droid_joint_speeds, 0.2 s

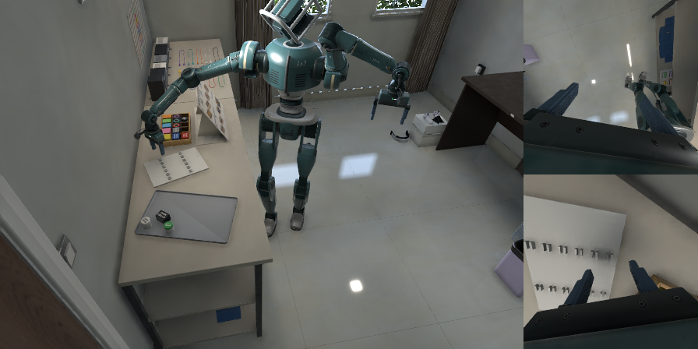R joints 51 66 -68 47 -92 70 1, 414 -630 878, -1 -1 -100, -38 -93 1, 64. L joints 140 -10 110 108 44 71 99, 313 474 1217, 0 0 -100, 0 -100 0, 110. Torso joints 502. Base. Camera 1587 297 1984, -70 -21 -68, -28 96 0

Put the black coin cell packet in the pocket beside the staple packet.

[0.00, 0.00, 0.00, 0.00, 0.00, 0.00, 0.00, 0.41, 0.00, 0.00, 0.00, 0.00, 0.00, 0.00, 0.00, 0.00, 0.000, 0.254, 0.127, 0.11]
